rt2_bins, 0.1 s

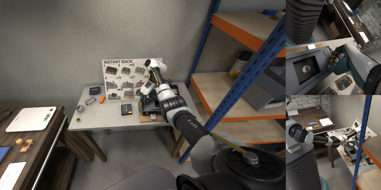R 529 -297 939, 1 0 -100, -27 96 0, 27, tips 15 26 124, 24 68 125, 7 67 125, -10 41 66, -21 39 60. Base. Head -26 46. Camera 66 -40 1537, 63 -30 -72, -44 -90 0

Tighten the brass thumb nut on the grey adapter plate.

0 128 128 128 128 128 128 185 128 128 128 128 128 128 128 128 128 128 128 128 128 128 128 128 128 128 128 128
